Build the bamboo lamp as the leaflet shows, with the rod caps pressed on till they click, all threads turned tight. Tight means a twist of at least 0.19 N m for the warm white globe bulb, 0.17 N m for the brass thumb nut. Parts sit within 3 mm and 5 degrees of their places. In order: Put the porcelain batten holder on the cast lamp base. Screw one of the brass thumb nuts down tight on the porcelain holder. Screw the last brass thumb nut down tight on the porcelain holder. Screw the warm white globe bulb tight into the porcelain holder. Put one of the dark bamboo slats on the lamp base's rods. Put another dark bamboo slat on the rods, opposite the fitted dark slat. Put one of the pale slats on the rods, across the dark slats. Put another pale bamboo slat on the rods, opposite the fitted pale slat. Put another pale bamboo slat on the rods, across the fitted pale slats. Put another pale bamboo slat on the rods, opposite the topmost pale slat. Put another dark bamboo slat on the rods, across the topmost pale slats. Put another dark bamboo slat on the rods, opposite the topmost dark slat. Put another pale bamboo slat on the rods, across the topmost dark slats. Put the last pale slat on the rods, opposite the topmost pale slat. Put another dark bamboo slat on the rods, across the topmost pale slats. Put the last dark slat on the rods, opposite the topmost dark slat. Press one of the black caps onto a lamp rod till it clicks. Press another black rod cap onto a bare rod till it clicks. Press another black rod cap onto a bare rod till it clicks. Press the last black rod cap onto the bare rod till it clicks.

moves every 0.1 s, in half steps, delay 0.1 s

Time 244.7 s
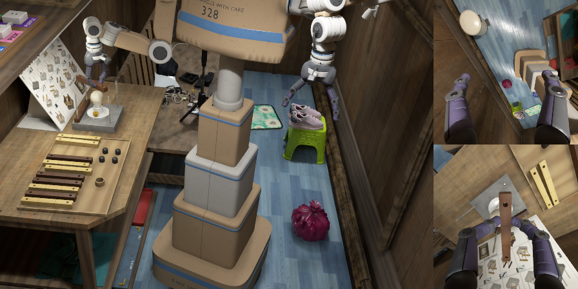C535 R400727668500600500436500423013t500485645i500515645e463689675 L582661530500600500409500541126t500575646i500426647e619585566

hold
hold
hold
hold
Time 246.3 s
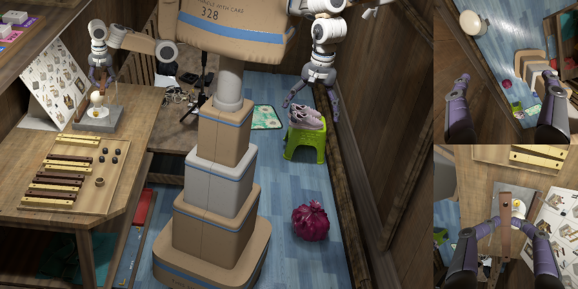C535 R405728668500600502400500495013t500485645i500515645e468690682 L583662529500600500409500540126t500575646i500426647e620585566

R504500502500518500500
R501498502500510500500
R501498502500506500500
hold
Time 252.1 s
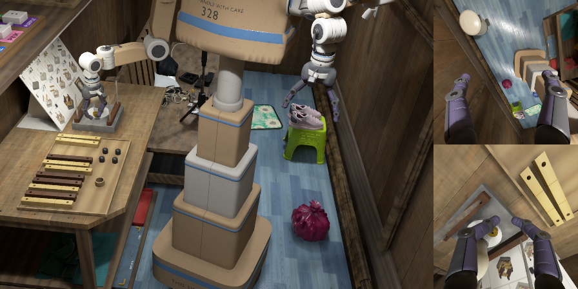C535 R397757654499600502432501427020t500482646i500518647e458689684 L583662529500600500409500540126t500575646i500426647e620585566

R489508415497432500500
R490508416498436497500
R494506429499444498500
R495504445497456500500
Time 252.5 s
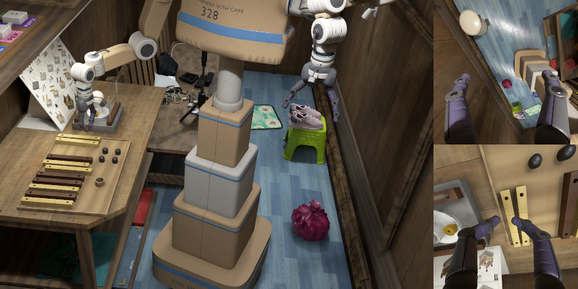C535 R395759636500600501475501403020t500482646i500518647e446686677 L583662529500600500409500540126t500575646i500426647e620585566

R497502465497470500500
R498500477497482500500
R500498486497490500500
R500498493499494498500
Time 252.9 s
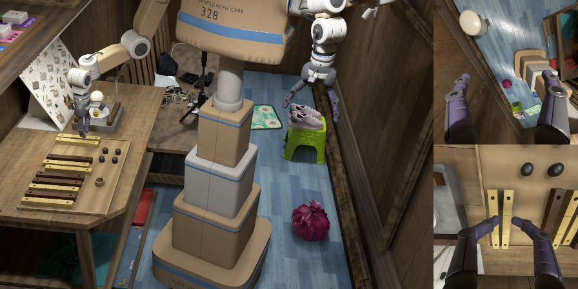C535 R394760628500600500495500400020t500482646i500518647e439683673 L583662529500600500409500541126t500575646i500426647e620585566

R502498499500496500500
hold
hold
hold
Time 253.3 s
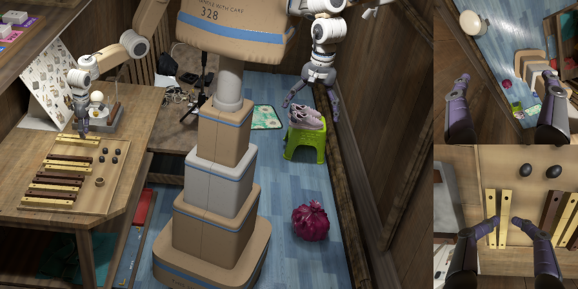C535 R394761628500600500497500400020t500482646i500518647e439683672 L583662529500600500409500540126t500575646i500426647e620585566

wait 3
R501516502500504500500
R503532500500508500500
R500534500500508500500
R500530500
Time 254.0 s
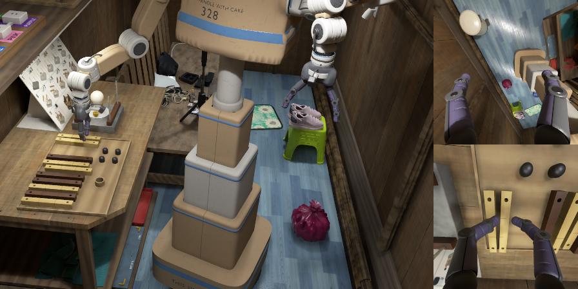C535 R394764627500600500494500400020t500482646i500518647e438682672 L583662529500600500409500540126t500575646i500426647e620585566

R499524496
R500516490
R500506493
hold
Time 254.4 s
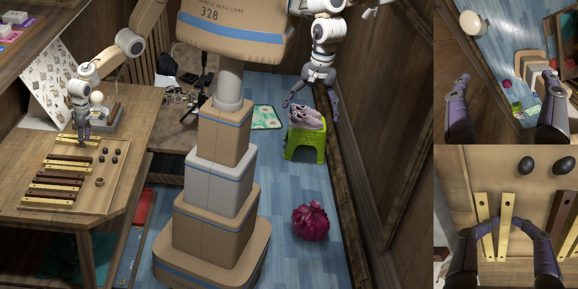C535 R394770626500600500493500400020t500482646i500518647e435680669 L583662529500600500409500540126t500575646i500426647e620585566

hold
hold
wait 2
R504496502
hold
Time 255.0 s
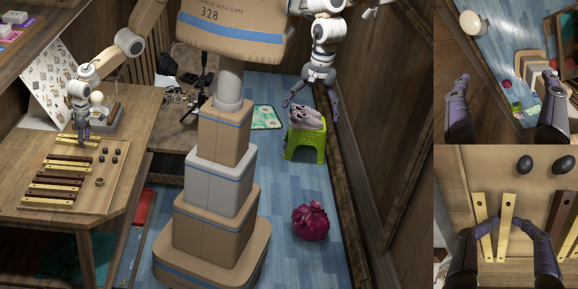C535 R394770626500600500493500400020t500482646i500518647e435680669 L583662529500600500409500540126t500575646i500426647e620585566

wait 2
Rt500506500i500495500
R501498502
Rt500502500i500499500
Rt500510495i500485494
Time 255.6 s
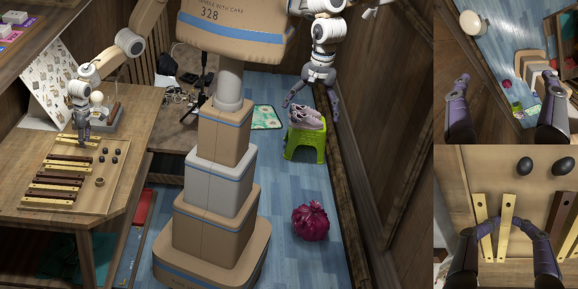C535 R394770626500600500493500400017t500484647i500517647e435680669 L583662529500600500409500540126t500575646i500426647e620585566

Rt500519490i500472486
Rt500525486i500463478
R501490502
R501480502
